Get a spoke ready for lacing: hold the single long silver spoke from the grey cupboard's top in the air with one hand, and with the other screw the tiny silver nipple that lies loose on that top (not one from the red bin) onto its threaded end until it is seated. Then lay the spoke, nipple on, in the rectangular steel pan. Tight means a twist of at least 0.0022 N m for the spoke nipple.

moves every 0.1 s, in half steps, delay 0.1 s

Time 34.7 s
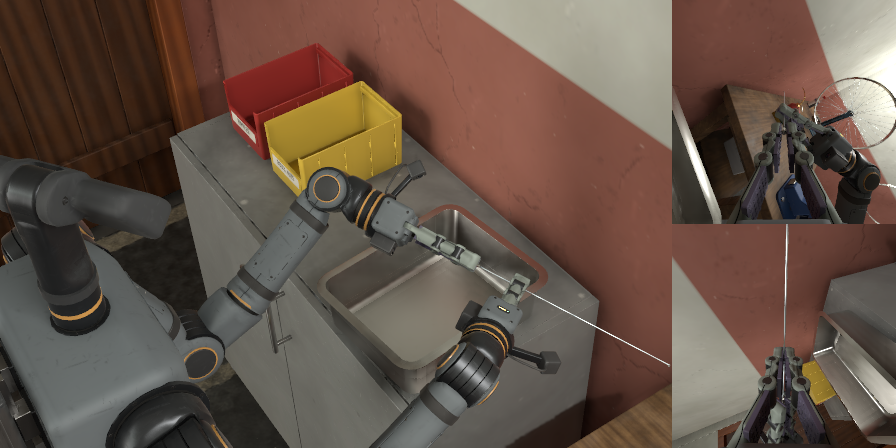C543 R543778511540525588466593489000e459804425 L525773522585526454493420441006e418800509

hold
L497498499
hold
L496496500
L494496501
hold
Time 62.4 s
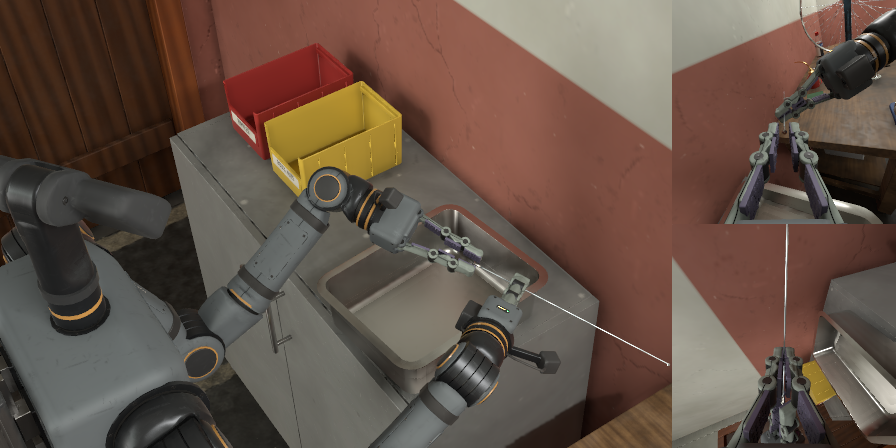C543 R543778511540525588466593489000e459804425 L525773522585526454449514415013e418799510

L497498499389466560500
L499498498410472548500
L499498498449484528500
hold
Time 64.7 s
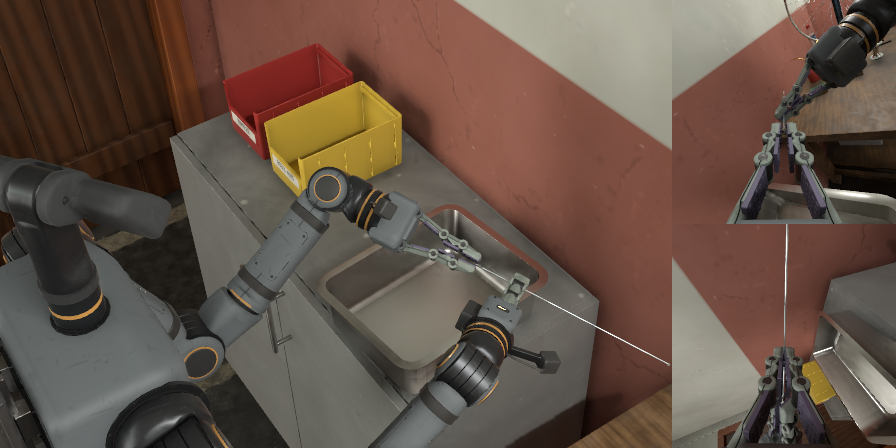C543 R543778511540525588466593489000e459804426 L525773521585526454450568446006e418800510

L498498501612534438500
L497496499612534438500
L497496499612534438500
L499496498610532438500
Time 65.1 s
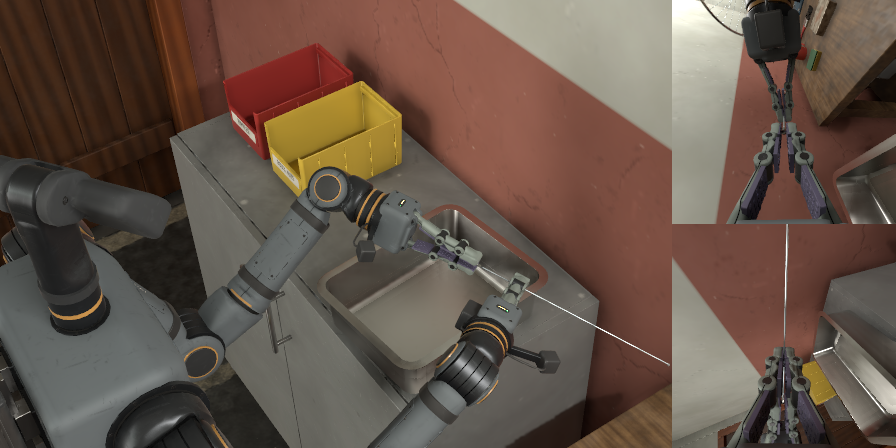C543 R543778512540525588465593489000e459804426 L525773522585526454480596518006e418800510

L499498498610532438500
L497498499610534438500
L497498499610534438500
L497498499610534438500
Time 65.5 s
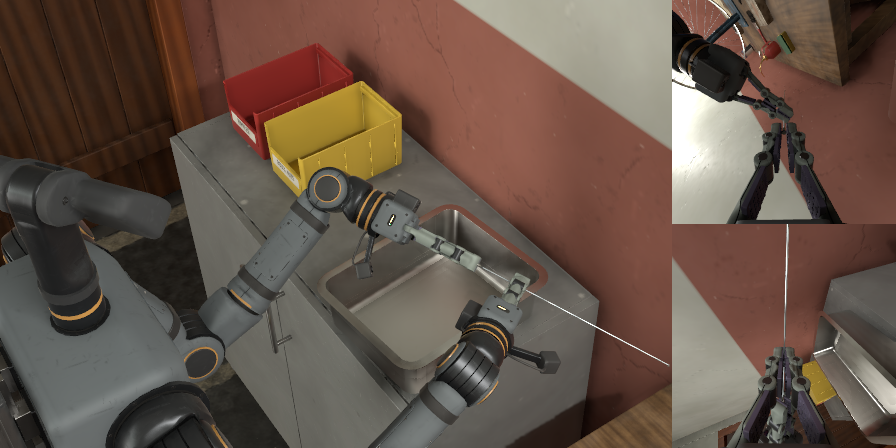C543 R543778511540525588465593489000e459804426 L526773521585526454524560577006e418800510

L497498499610532438500
L497498499612532438500
L497496499612534438500
L497496499611534440500
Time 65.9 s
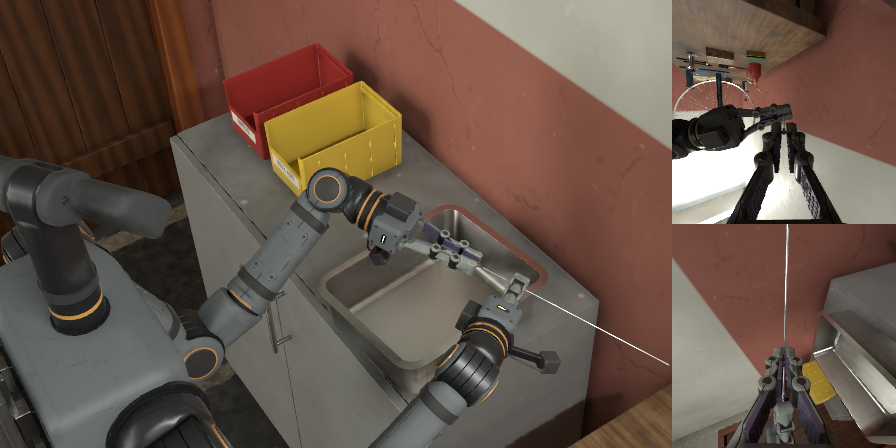C543 R543778511540525588465593489000e459804426 L525773521585526454551482584006e418800509

L500498500610534438500
L499498498610534438500
L497498499610534438500
L497496499612534438500
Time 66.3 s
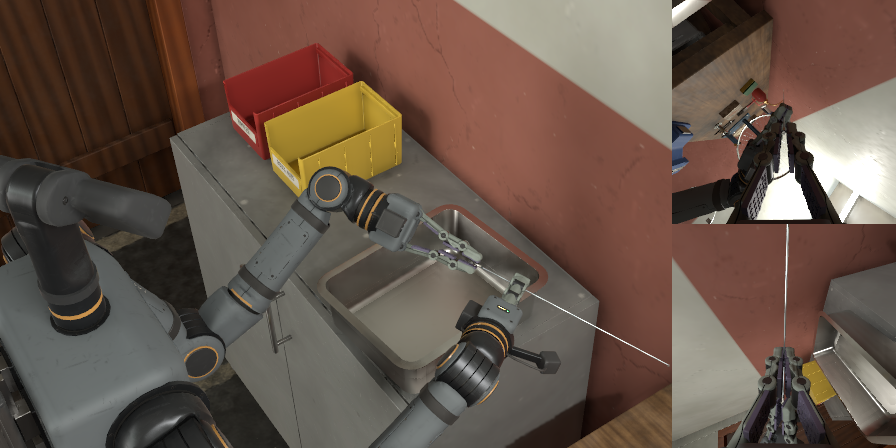C543 R543778511540525588465593489000e459804425 L526773522585526454547423543006e418799510

L497498499612534438500
L497498499610534438500
L497498499610534438500
L497498499589526450500
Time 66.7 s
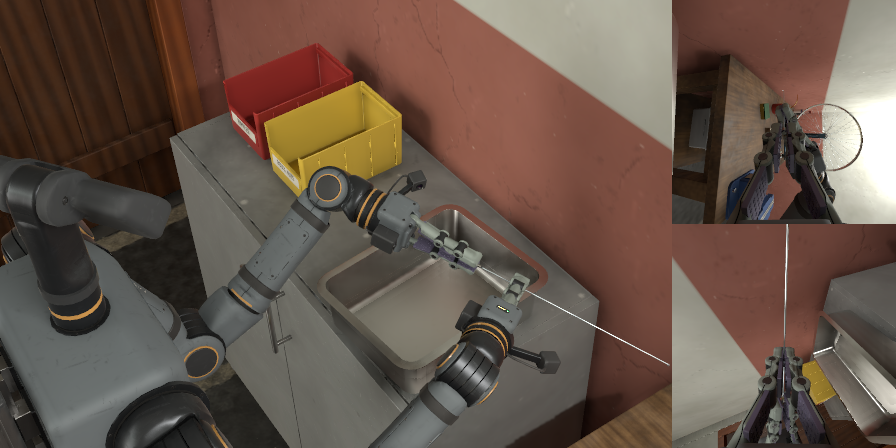C543 R543778511540525588465593489000e459804425 L526773522585526454513406470006e419799510

L497498499550516470500
hold
hold
L497498499500500500500
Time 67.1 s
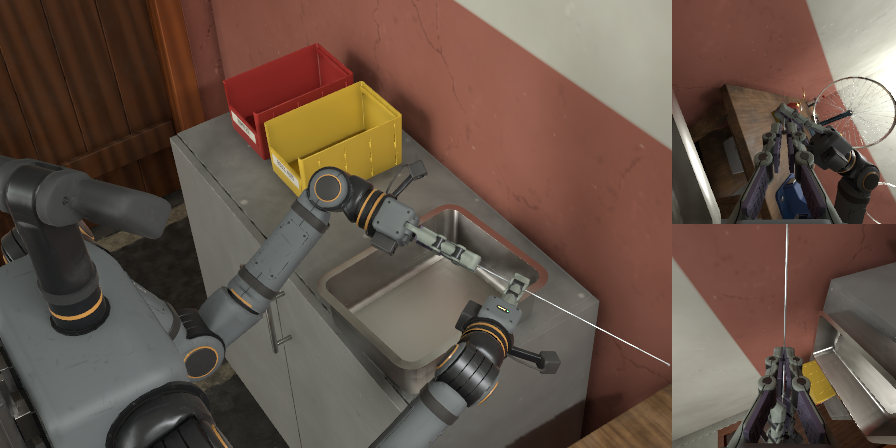C543 R543778511540525588466593489000e459804425 L526773522585526453493419442006e418799510

hold
L497496499500500500507
hold
hold
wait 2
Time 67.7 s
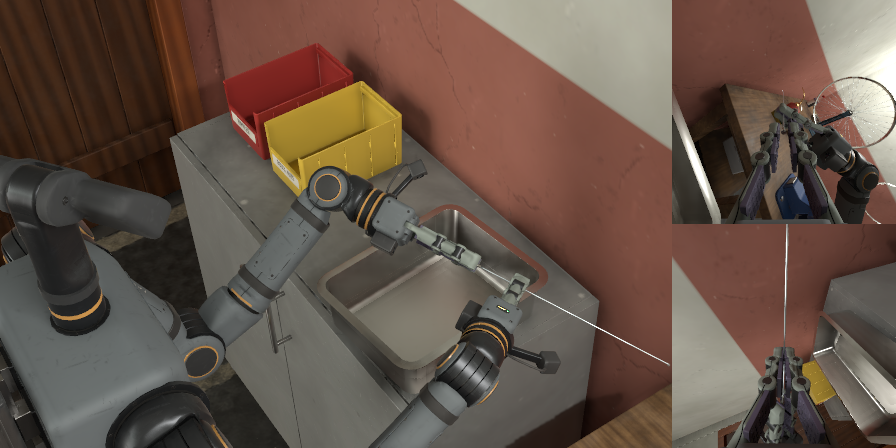C543 R543778511540525588466593489000e459804425 L526773522585526454493419442013e418799510

hold
L499498498479492512500
L499500498443480533500
L499498498409472551500
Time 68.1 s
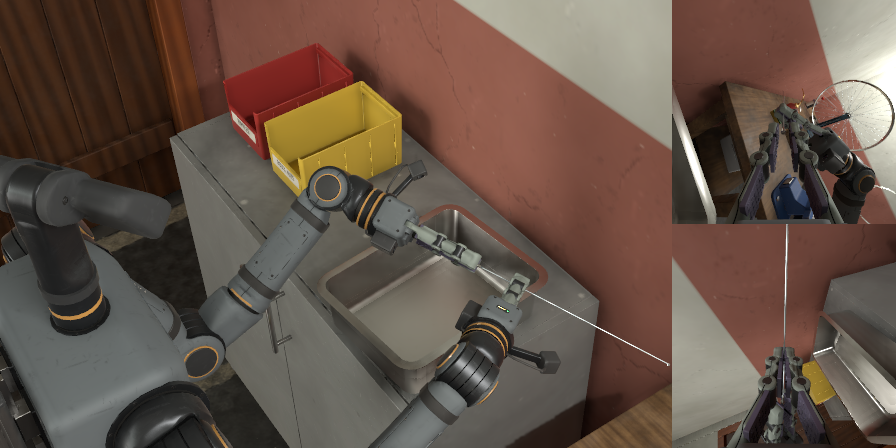C543 R543778511540525588466593489000e459804425 L526773522585526454498414448013e418799510

L497498499392468558500
L497498499389466560500
L497498499390466562500
L497498499390466562500
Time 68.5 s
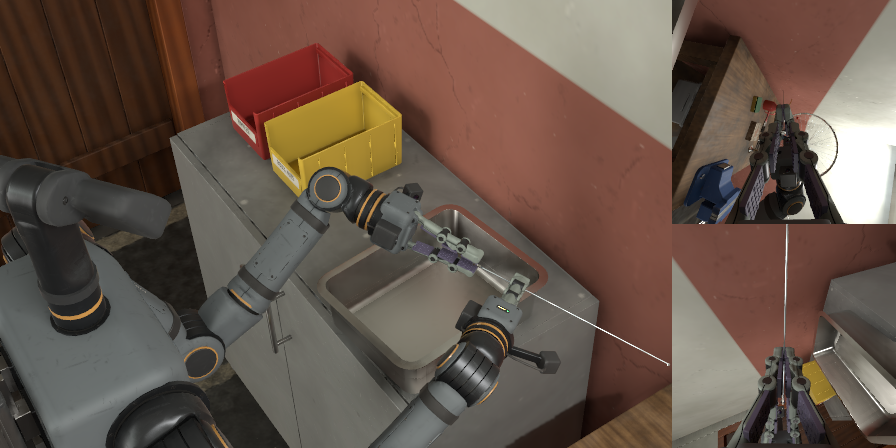C543 R543778511540525588466593489000e459804425 L526773522585526454540412525013e418800509

L497498499390466562500
L497498499390466562500
L497498499390466562500
L499498498389466560500
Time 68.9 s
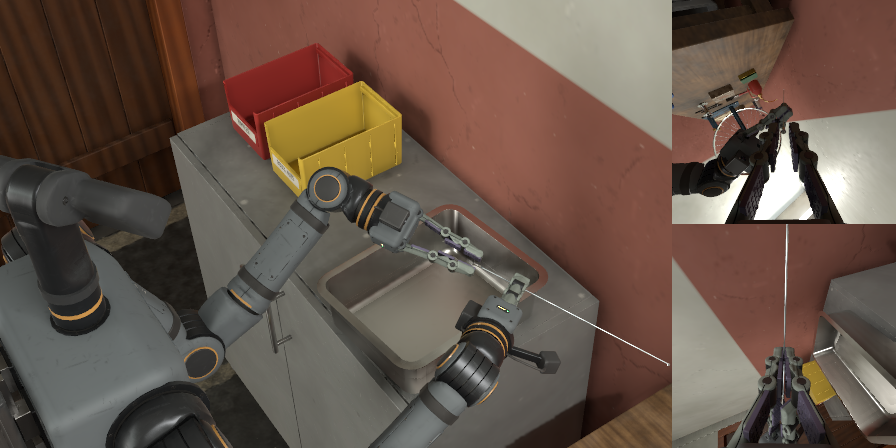C543 R543778511540525588466593489000e459804425 L526773522585526454553462576013e418800509

L499498498389466560500
L497498499388466562500
L497498499388466562500
L497498499390466562500
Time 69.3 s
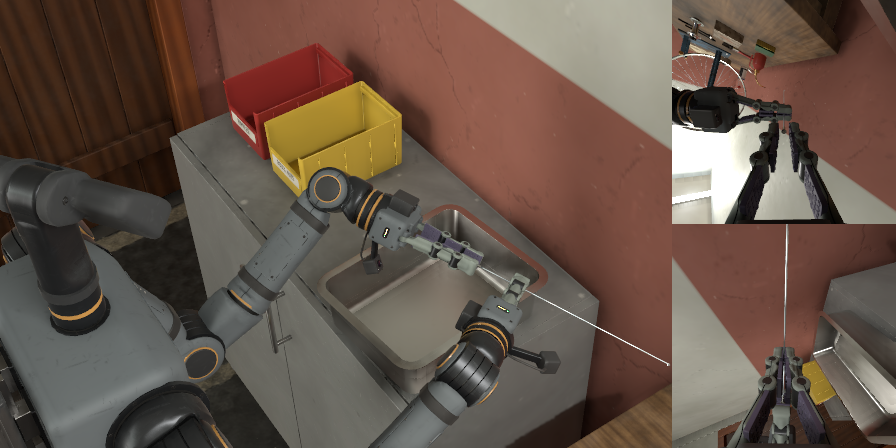C543 R543778511540525588466593489000e459804425 L526773521585526454533542585013e418800509

L497498499389466560500
L497498499389466560500
L497498499390466562500
L499498498390466562500
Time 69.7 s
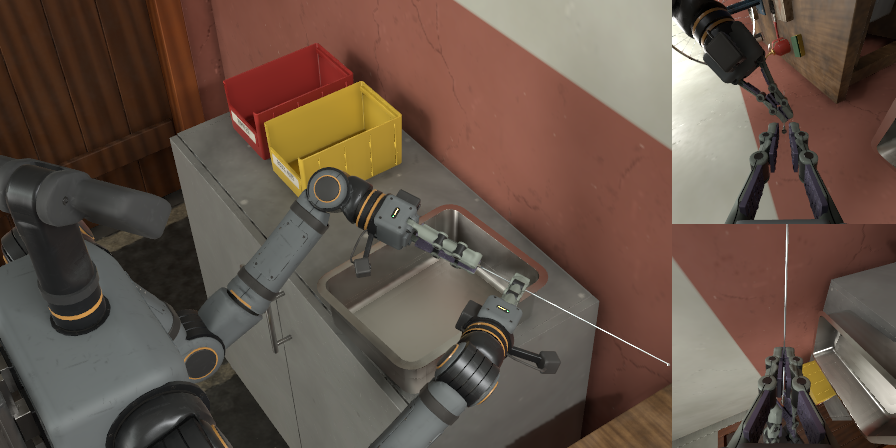C543 R543778511540525588466593489000e459804425 L526773521585526454491593535013e418800509

L499498498389466560500
L497498499389466560500
L497498499389466560500
L497498499390466562500
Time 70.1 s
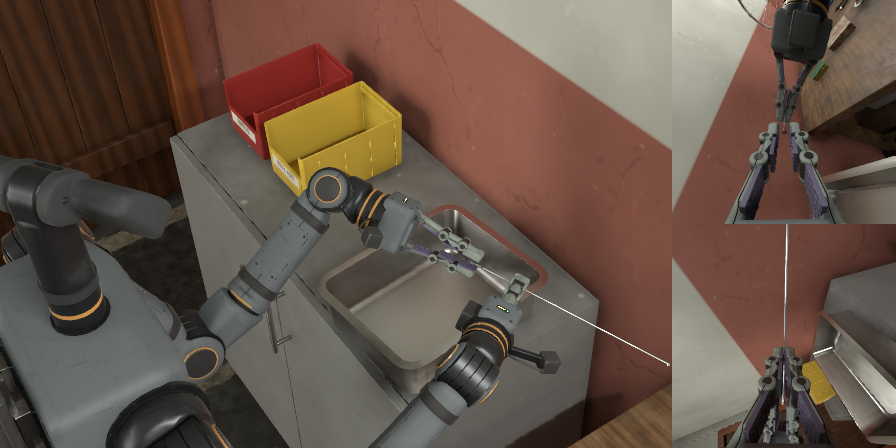C543 R543778511540525588466593489000e459804425 L526773521585526454455581462013e418800509

L497498499390466562500
L497498499390466562500
L497498499389466560500
L497498499389466560500
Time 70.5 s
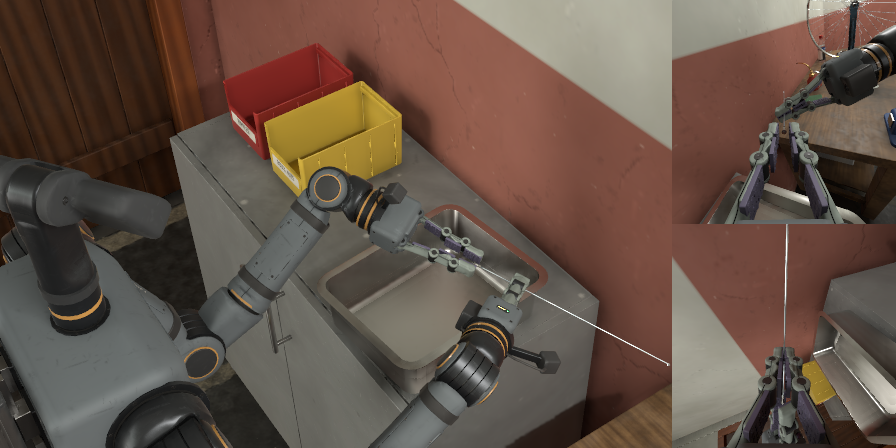C543 R543778511540525588466593489000e459804425 L526773521585526454452504413013e418799509

L497498499389466560500
L499498498411472550500
L499498498449484528500
L499496498481494511500
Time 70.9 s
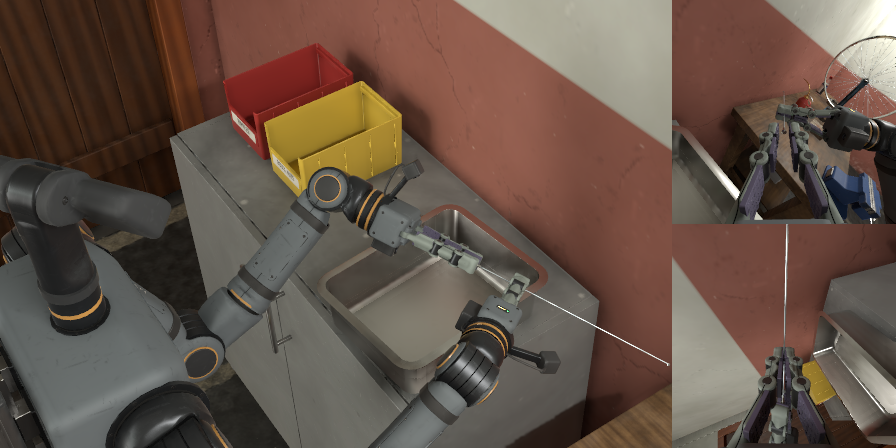C543 R543778511540525588466593489000e459804425 L526773521585526454475443422013e418799509

hold
hold
L497498499
L497498499502500499493
hold
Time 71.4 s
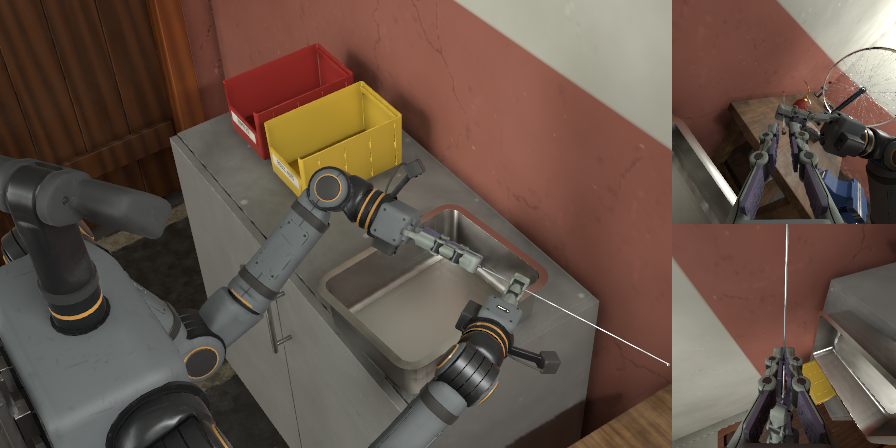C543 R543778511540525588466593489000e459804425 L526773521585526454476441423013e419799509

hold
hold
hold
hold
L497498499521508488500
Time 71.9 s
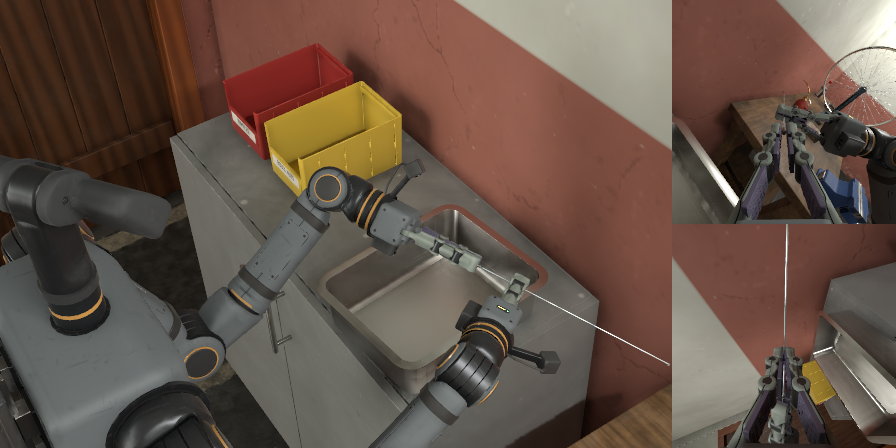C543 R543778511540525588465593489000e459804425 L526773521585526454476441423006e419799509

L497498499559518466500
L497498499591528449500
L497498499607532440500
L497498499610534438500
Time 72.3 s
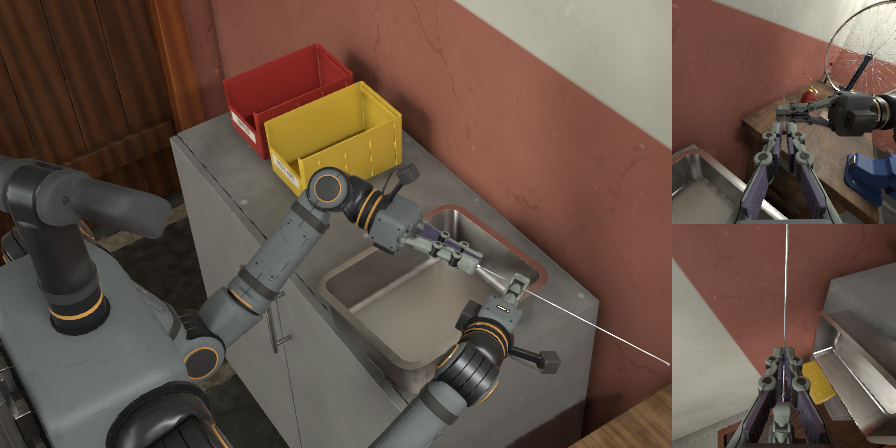C543 R543778511540525588466593489000e459804426 L526773521585526454457483411006e418800509

L497498499610534438500
L498498501610534438500
L498498501612534438500
L498498501612534438500
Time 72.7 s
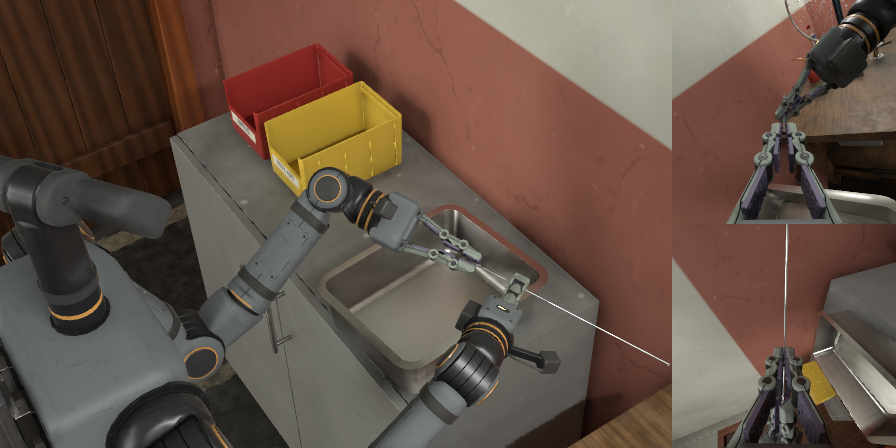C543 R543778511540525588465593489000e459804426 L526773521585526454450568446006e418800509

L497498499613534439500
L497498499611534440500
L497498499610534438500
L497498499610534438500
